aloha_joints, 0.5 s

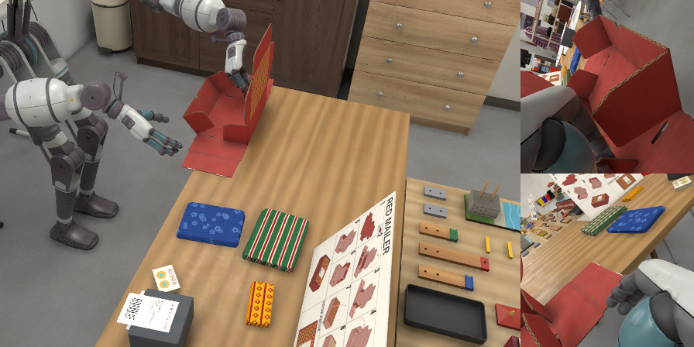R joints -4 24 -10 125 -5 -45 106, 542 -198 40, 59 61 -54, 62 -76 -19, 102, tips 21 -3 153, 30 119 155, 6 119 154. L joints 39 33 -32 100 60 -55 -73, 711 127 49, 56 0 -83, 0 100 -1, 0, tips 15 -46 152, 26 -63 154, 7 -63 152. Torso joints 524. Base. Camera 1075 -1407 1050, -14 73 -66, 97 25 8
[0.680, 0.583, -0.557, 1.737, 1.040, -0.966, -1.281, 0.00, 0.015, -0.046, 0.152, 0.026, -0.063, 0.154, 0.007, -0.063, 0.152, -0.076, 0.417, -0.176, 2.178, -0.092, -0.792, 1.853, 0.86, 0.021, -0.003, 0.153, 0.030, 0.119, 0.155, 0.006, 0.119, 0.154, 0.524, 0.000, 0.000, 0.000]

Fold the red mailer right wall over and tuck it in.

[0.684, 0.574, -0.567, 1.704, 1.047, -0.965, -1.299, 0.00, 0.025, -0.073, 0.141, 0.029, -0.043, 0.146, 0.007, -0.059, 0.150, -0.114, 0.246, -0.126, 2.018, -0.203, -0.520, 1.966, 0.86, 0.021, -0.003, 0.153, 0.030, 0.119, 0.155, 0.006, 0.120, 0.155, 0.523, 0.000, 0.000, 0.000]
